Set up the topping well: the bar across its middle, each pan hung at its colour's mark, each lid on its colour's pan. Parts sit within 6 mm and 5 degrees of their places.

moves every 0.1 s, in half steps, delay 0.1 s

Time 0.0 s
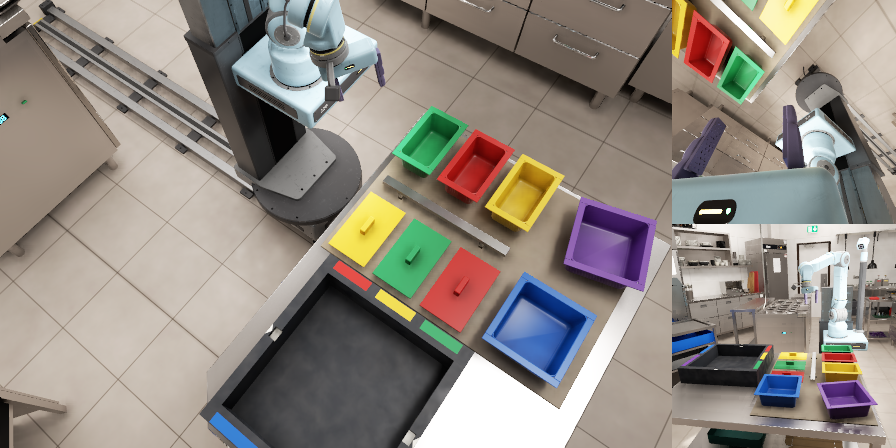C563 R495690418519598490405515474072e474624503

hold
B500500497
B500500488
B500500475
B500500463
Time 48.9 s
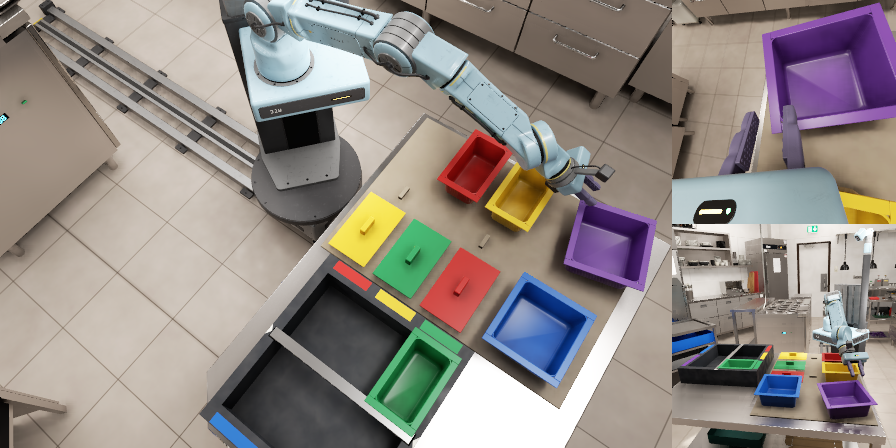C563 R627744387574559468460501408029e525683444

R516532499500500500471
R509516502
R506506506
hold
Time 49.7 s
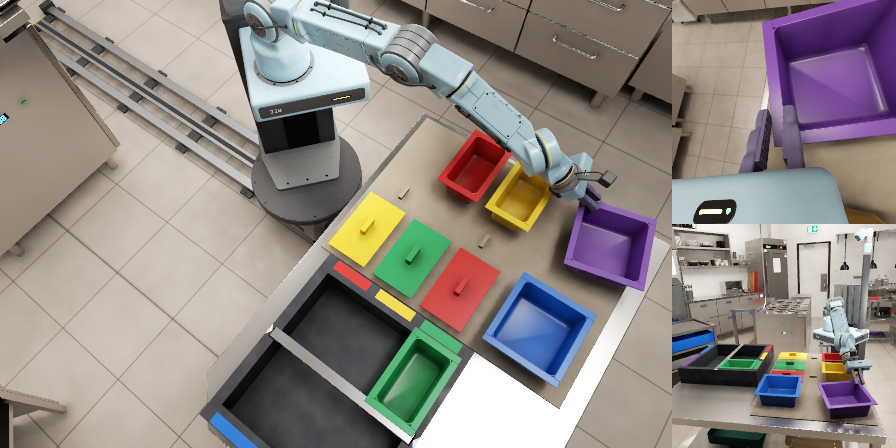C563 R631750387574559468460501408014e529692445

R495482497
R488464493
R470448484499502498500
R453448477
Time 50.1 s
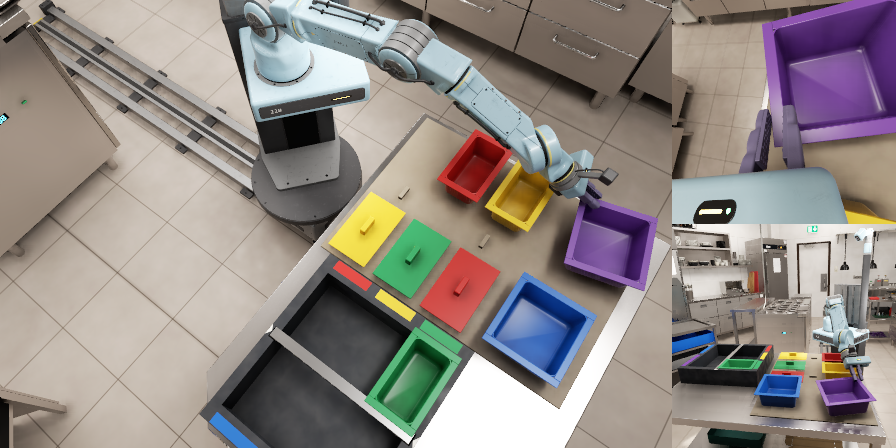C563 R629745386574559468460501408014e528689445

R438438467498504501500
R430434463
R426432462500504500500
R420434457
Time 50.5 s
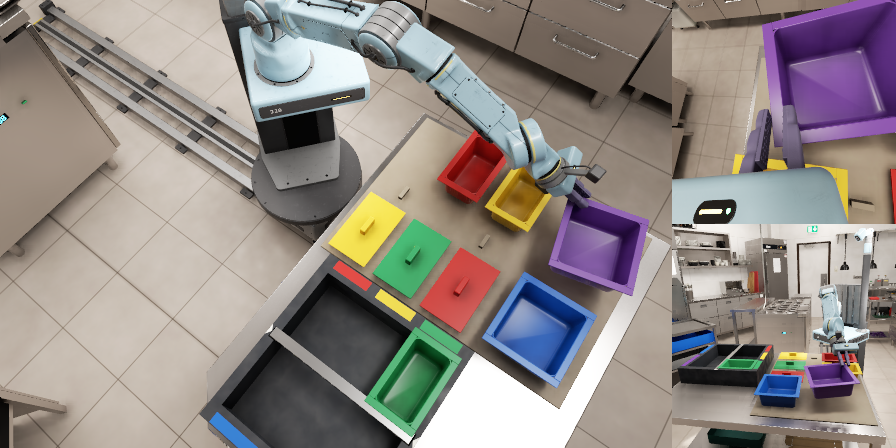C563 R615732380574559466458500409014e517674441

R421440459500502500500
R418446456498504501500
R411454454498504501500e426460476
R410464452500504500500
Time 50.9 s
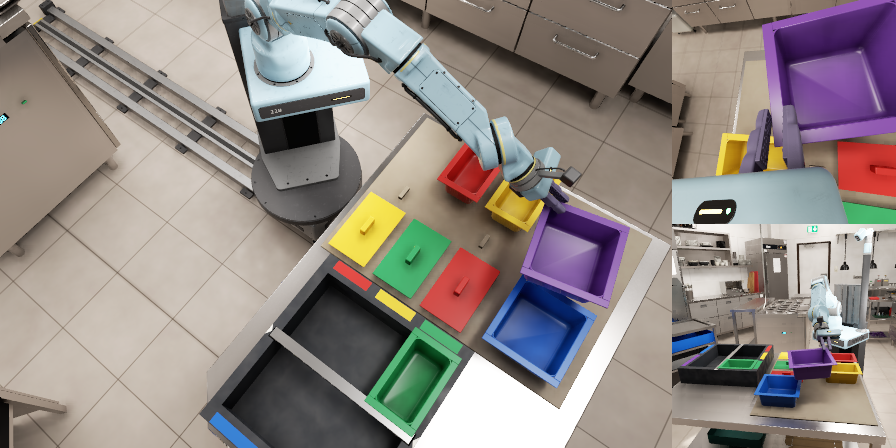C563 R598719370573559464456500410014e503662437

R405474449500504500500
R405482449498504501500
R403490450498504501500
R405498449500504500500
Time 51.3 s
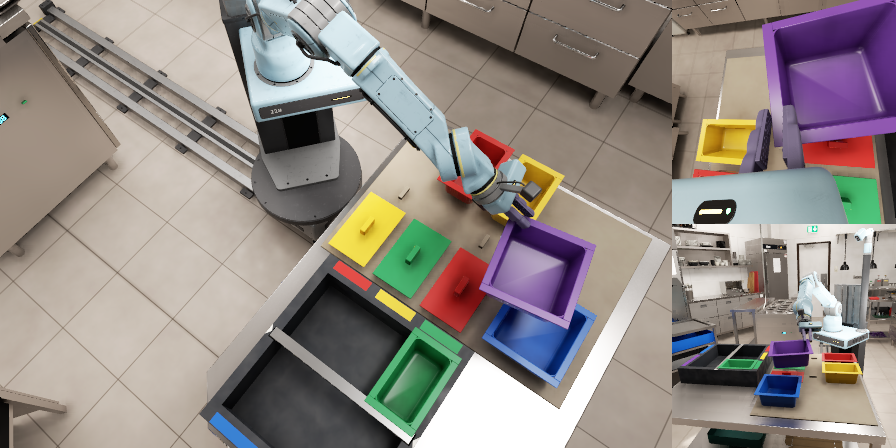C563 R577714360572559462453500412014e487656432

R403498448500504500500
R403498450500504500500
R403500448498506501500
R405500449e431510479
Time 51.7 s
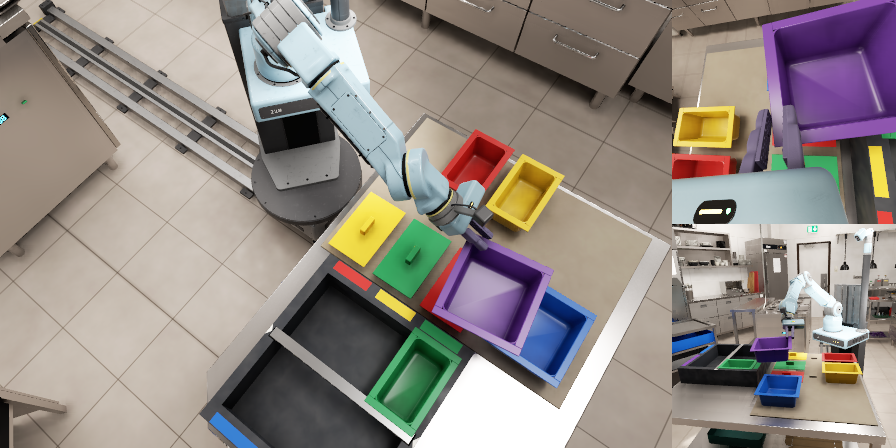C563 R556714349570559460451500413014e472656427

R403500450499504498500
R403500448499504498500
R403500450498504501500
R406500451498504501500
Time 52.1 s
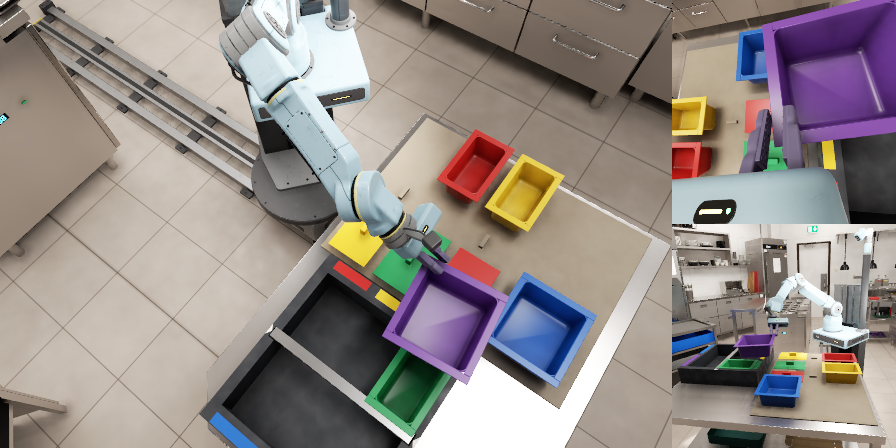C563 R536714338569558458448500415014e457658423

R403500448498506501500
R405502449500506500500
R406504451
R403510450498504501500
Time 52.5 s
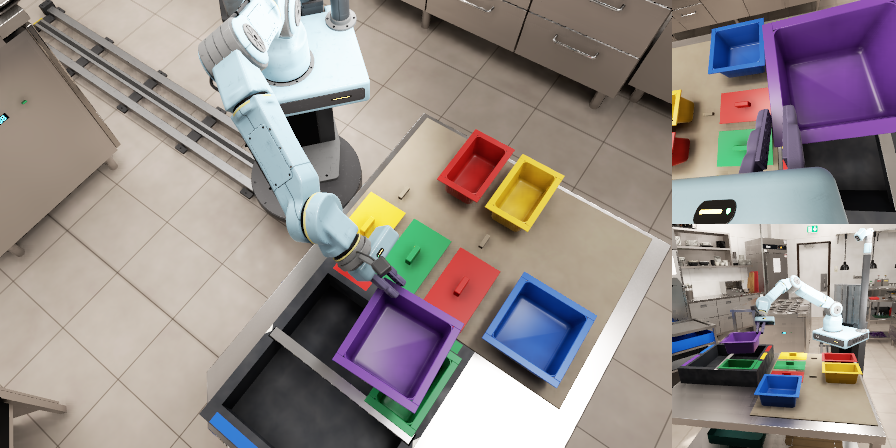C563 R515714327568558455445499416014e447662420

R403512448498506501500
R406516451e461546482
R406518451498504501500e464552477
R408524451498504501500
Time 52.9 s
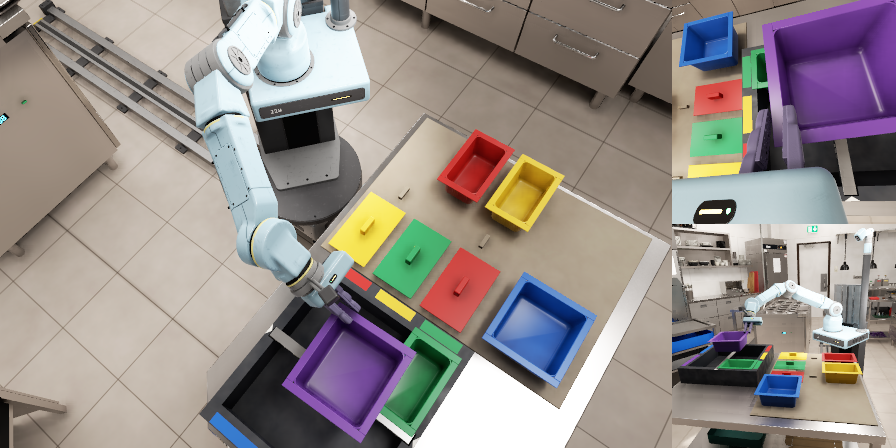C563 R494717316566558453443499418014e439670417

R413524453498504501500
R423524459499504498500
R441518470498504499500
R463512480
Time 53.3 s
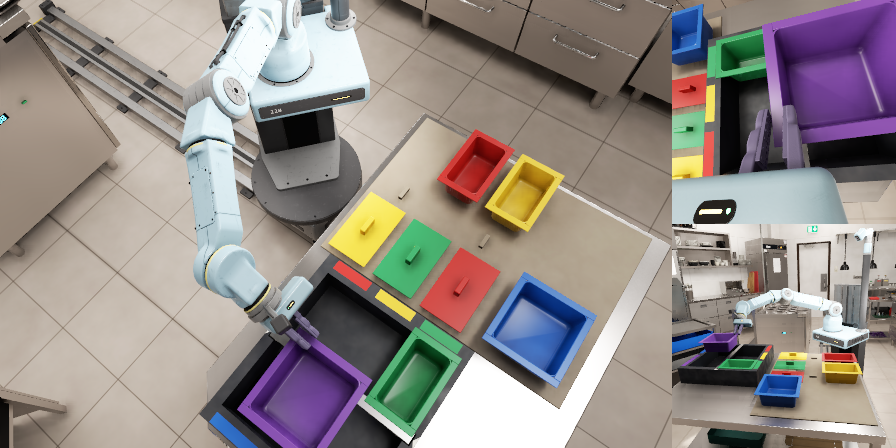C563 R476723306565558451440499420014e435683412

R483506491
R494502495
hold
hold
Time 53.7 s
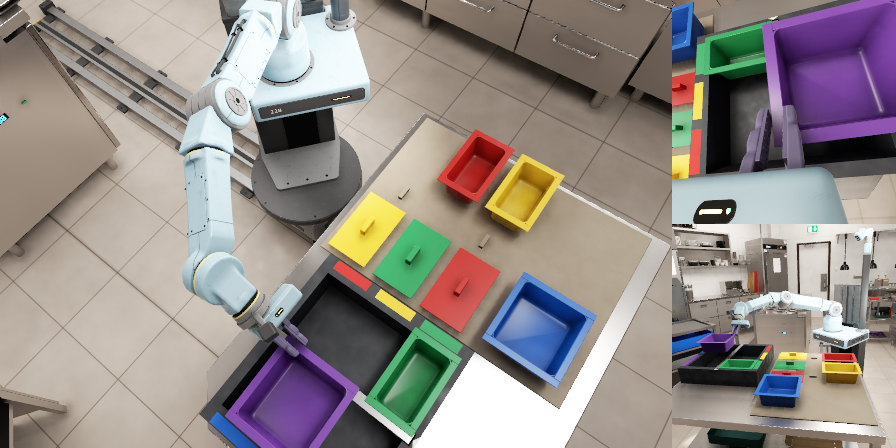C563 R472724304565558450440498420014e435688411

R500500500500500500500
R500500500
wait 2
R493516496500502500500
R485534492501502498500
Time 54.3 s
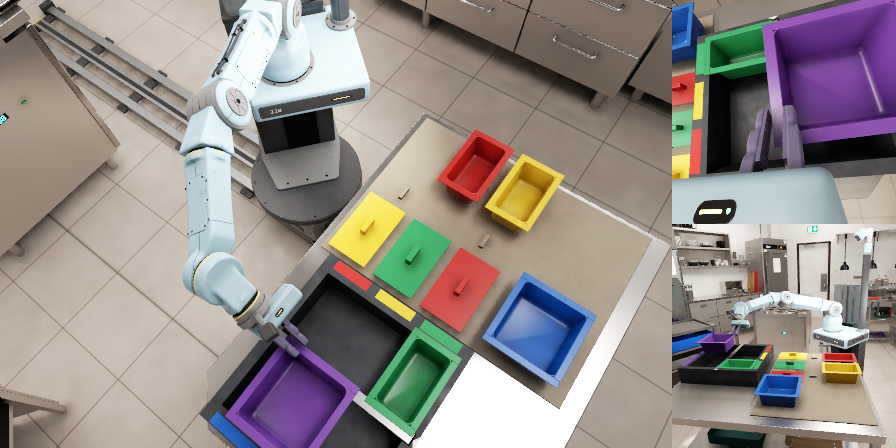C563 R472724304565558450440499420014e435688411

R486556494
R493566498
R500568500
R502558499
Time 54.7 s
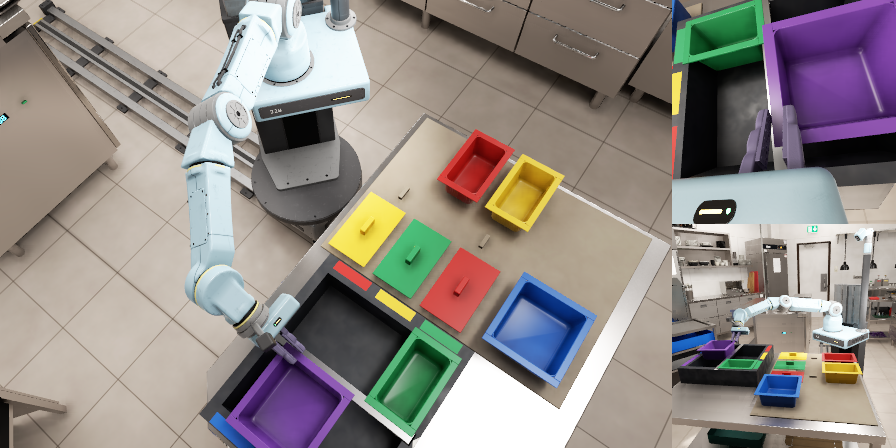C563 R470736303565558450439500421014e434695409

R500540500
R498524501
R500510500
hold
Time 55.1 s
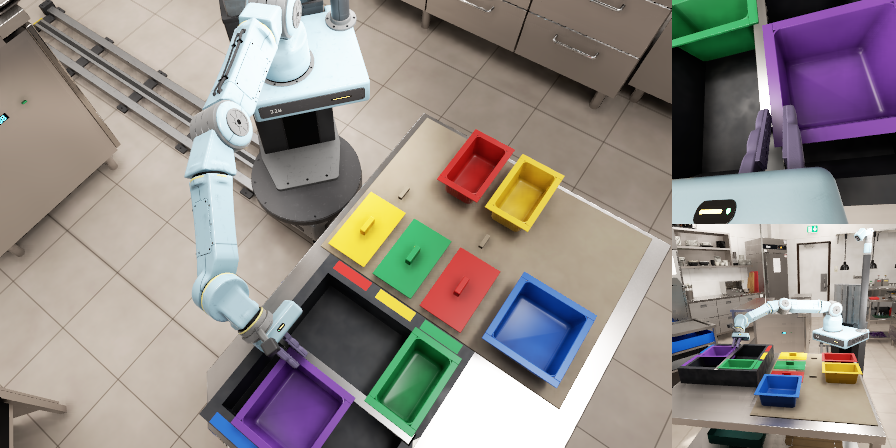C563 R470744303565557450439499421014e433700409

hold
hold
R500500500502500499510
R500500500502500499509
hold
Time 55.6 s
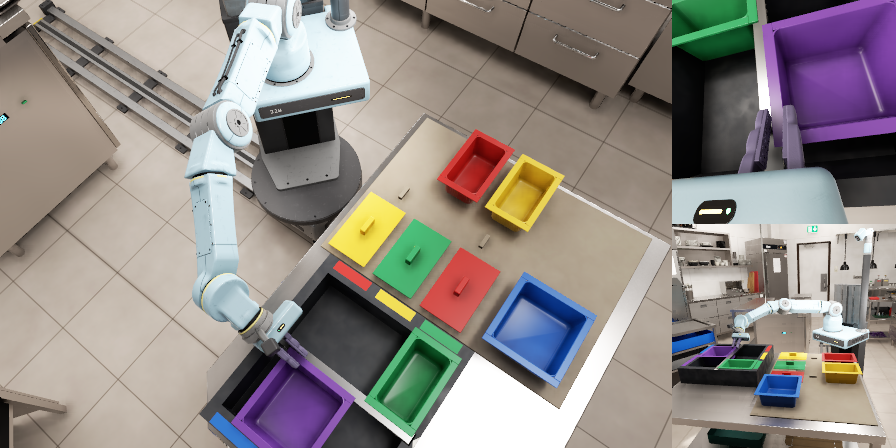C563 R470744303565557450439500421018e433700409

R500502500
hold
hold
hold
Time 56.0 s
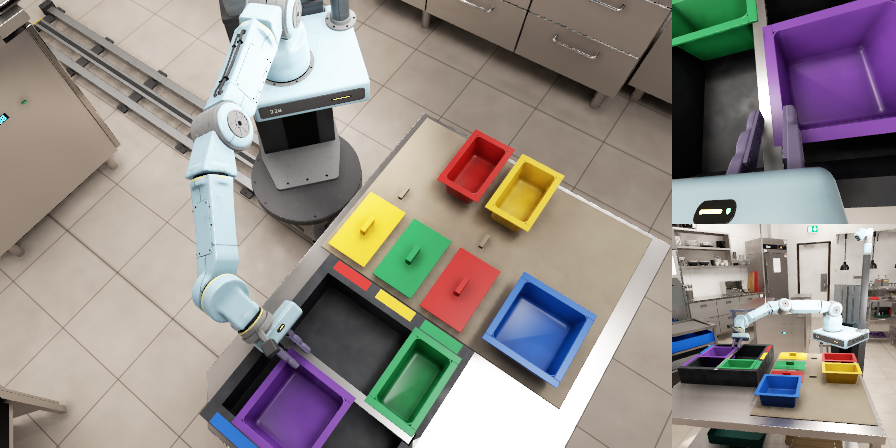C563 R470745303565558450439500421023e433701409

R495486497500502500500
R486474496500504500500
R470474497498510501500
R451486496498516501500
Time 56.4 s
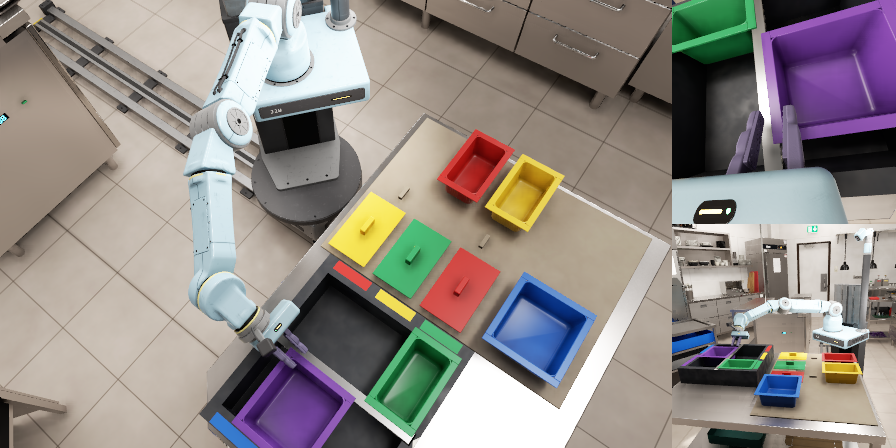C563 R468741303564558449437500422023e433699409

R436498494500522500500
R431506492500524500500
R448518493499518498500
R473528494499510498500
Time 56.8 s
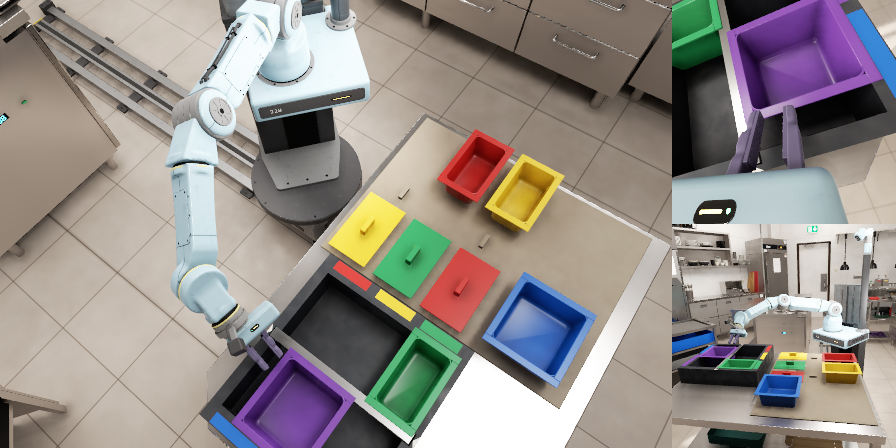C563 R455741301555557439426500433023e426694411

R497526490500508500500
R513514488498508501500
R521504485498510499500
R521502485498514499500
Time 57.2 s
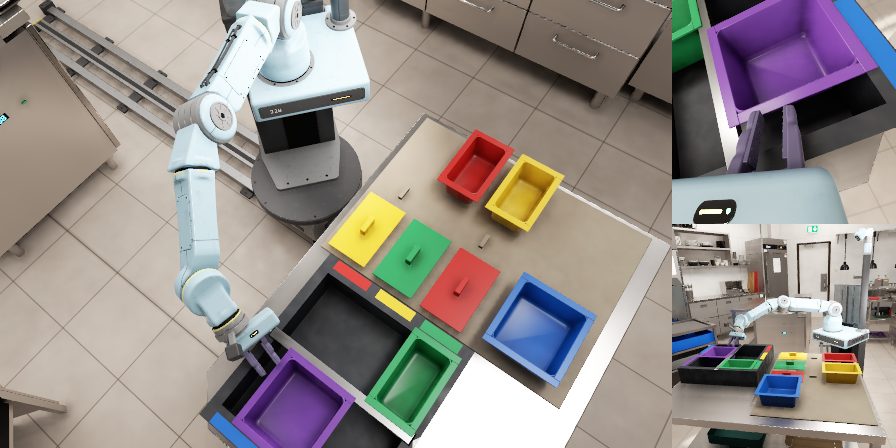C563 R455745299552556435422500438023e426696411

R522504483498516501500
R523504485500518500500
R521504485500518500500
R521502485498518501500
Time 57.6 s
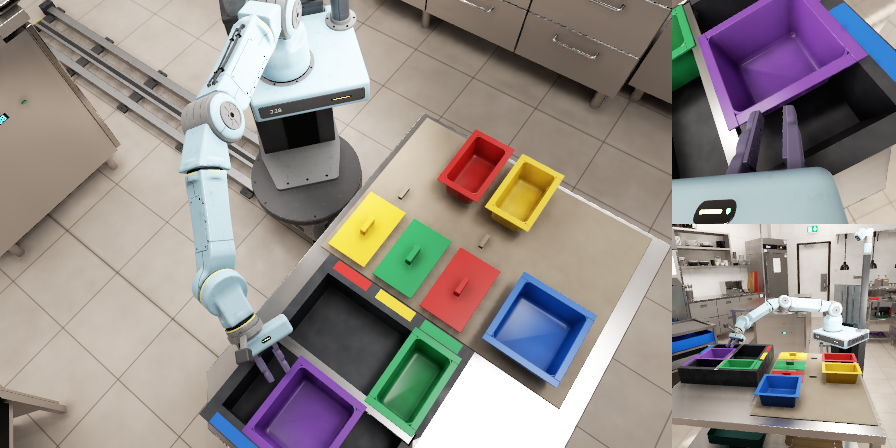C563 R459746296544555429415500448023e430695410

R521502485498518501500
R521502485498518499500
R521502485498518499500
R521502487498518501500
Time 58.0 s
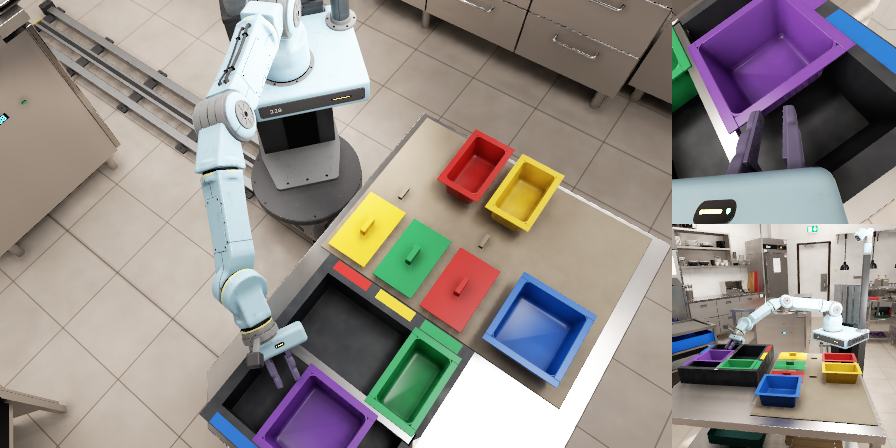C563 R464746293535554423409501459023e436694409

R521500487498518501500
R519500488498518501500
R519500486498518501500
R523500485498518499500
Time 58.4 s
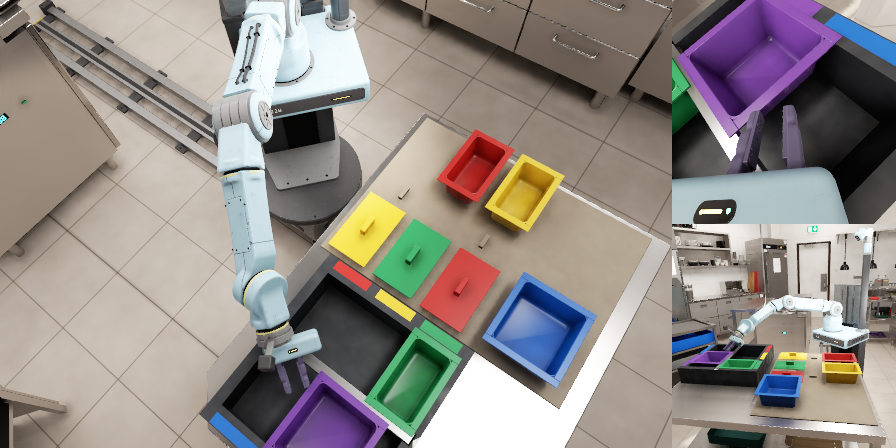C563 R468746290524553419404500472023e446693408

R529500479499516498500
R532500476500512500500
R530498481
R519500488
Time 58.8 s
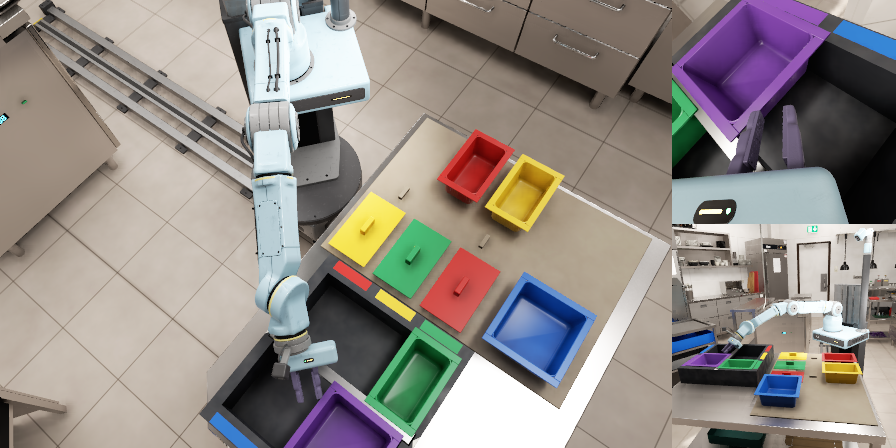C563 R474747286516553417402501482023e459698408

R508500493
R505502496
hold
R499502498
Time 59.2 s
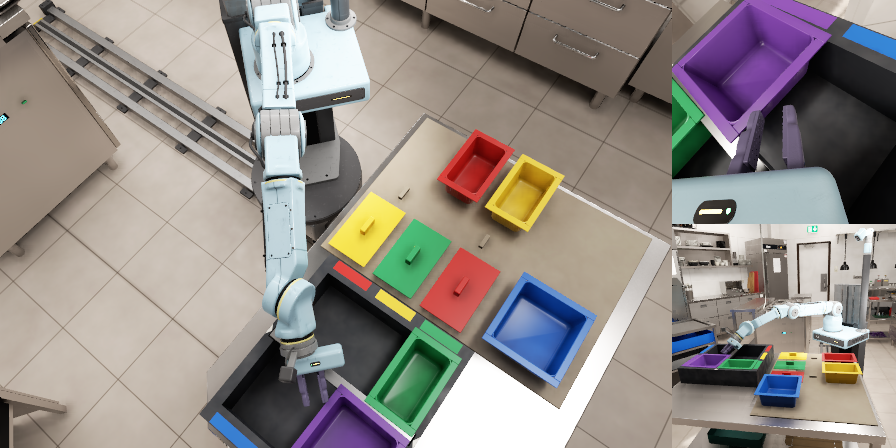C563 R475747285516553417402501482023e462704407

hold
hold
R499488502
R498474509
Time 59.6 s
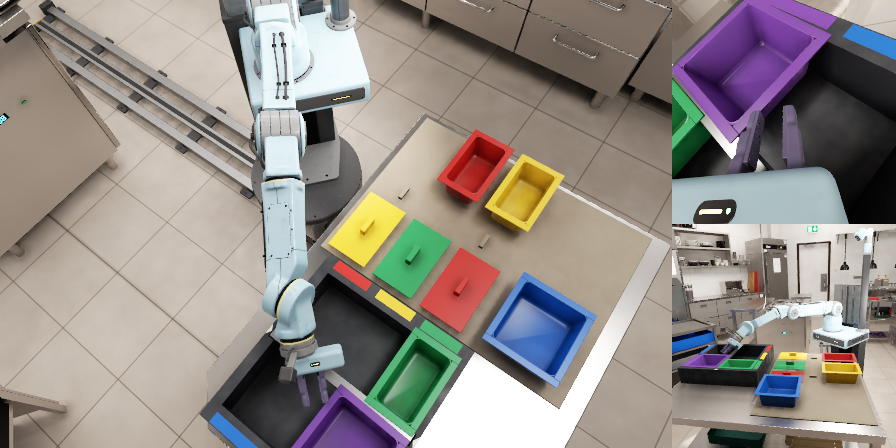C563 R475747285516553417402501482023e462704407

R515470514500496500500
R537476518501492502500
R562478525501490502500
R579472534501486502500
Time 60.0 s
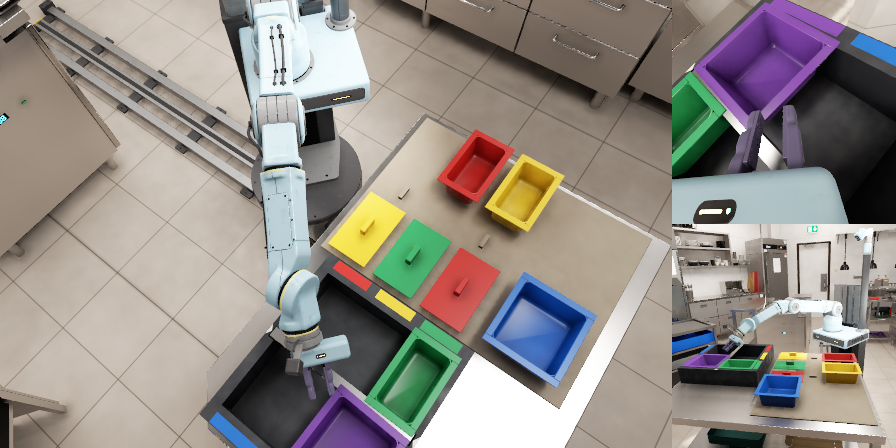C563 R481741288519553417402500478023e463695408

R590476542502484499500
R595484544502482499500
R596492546502482501500
R596498548502480501503
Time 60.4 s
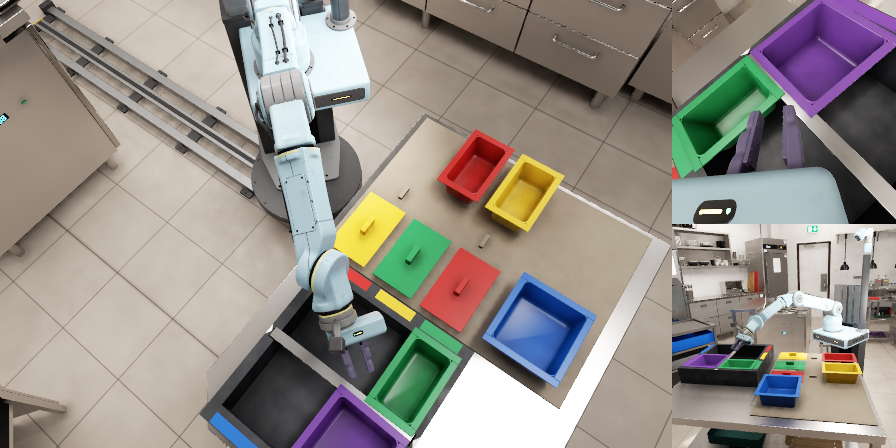C563 R500736297528554421406500466023e468683412

R599502550502480501500
R594502549502482501500
R597500550502482499500
R597502550502482499500
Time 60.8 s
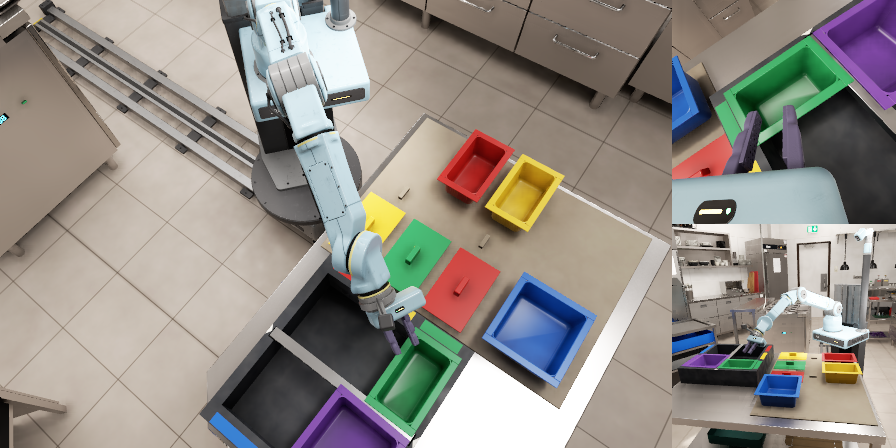C563 R522736308539555426412499453026e474677415

R594502547502482501500
R596500548502480501500e533498511
R597500550502480501503e530500510
R594500549502482501500
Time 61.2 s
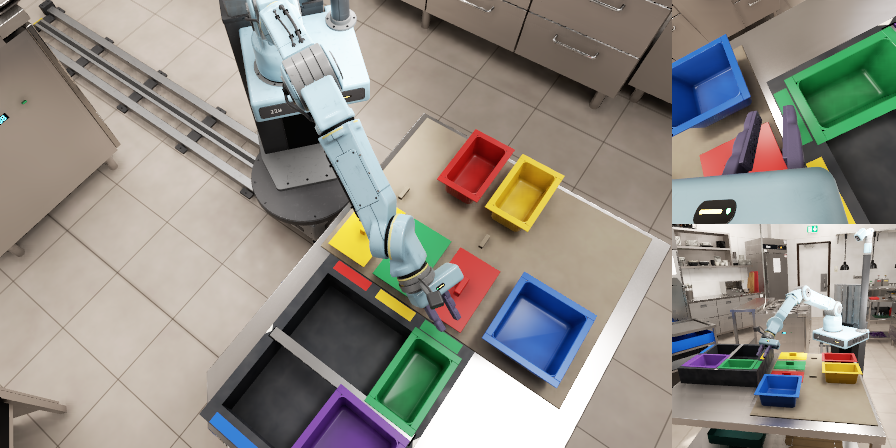C563 R545736320549557434420500440027e482676419

R599500551502482501500
R599502550502482499500
R597502550500480500500
R594500549501480502500
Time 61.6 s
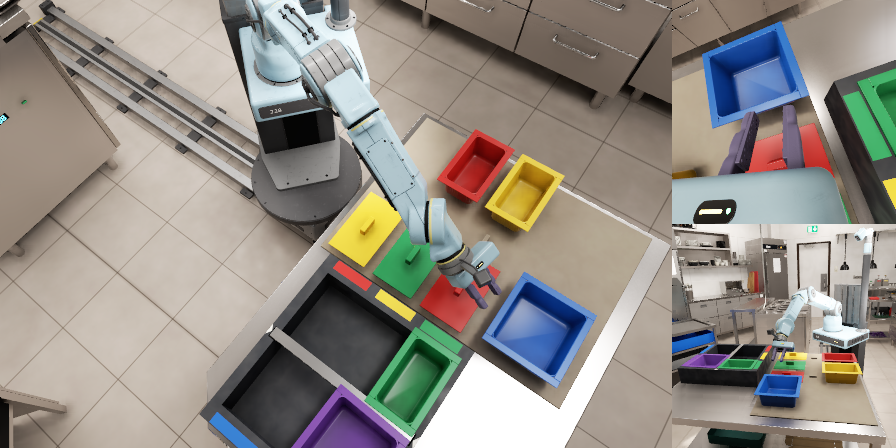C563 R563737330557558441428500431029e490677421

R589504546502482501500
R582508542502484499500
R559510530500488500500
R537508520500492500500
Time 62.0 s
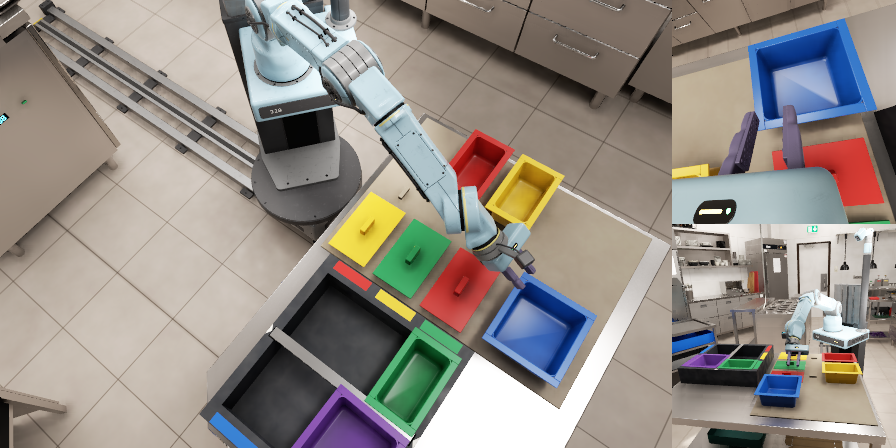C563 R583738340564559450438500421029e501682425

R518506511
R506502505
hold
hold
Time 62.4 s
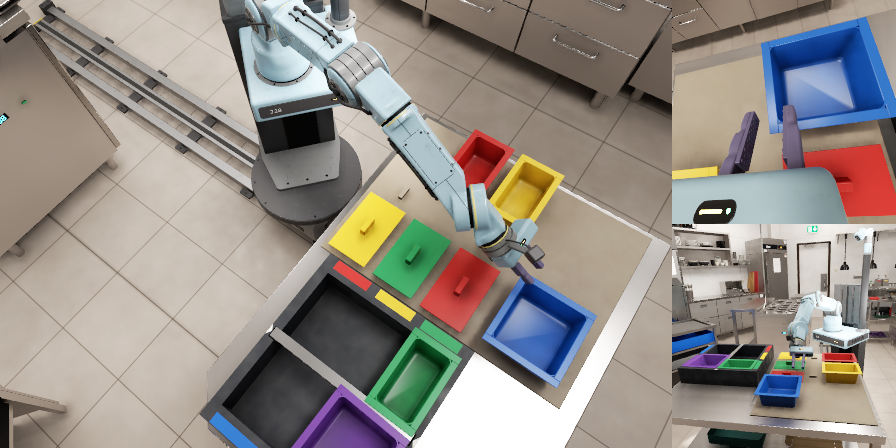C563 R585739341565559451439500420029e502683425

hold
R510512499
R522526497
R530542497
R532544495
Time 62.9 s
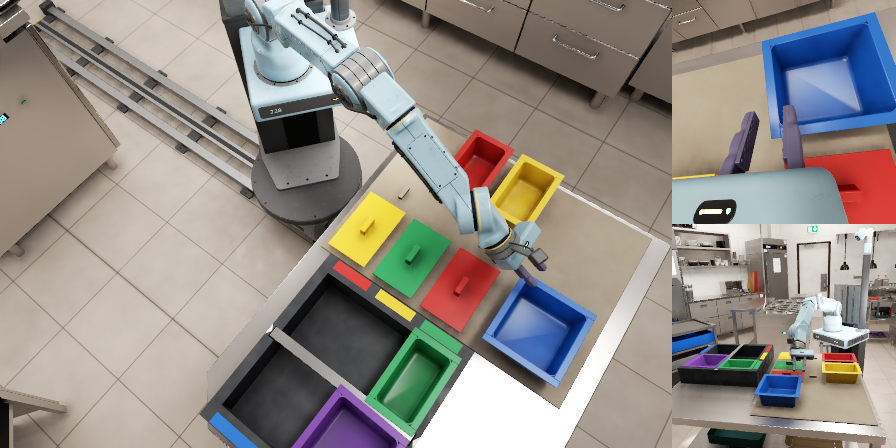C563 R588742341564559451439500421029e504686425

R524540495
R515530495500500500471
R508516500
R507506504
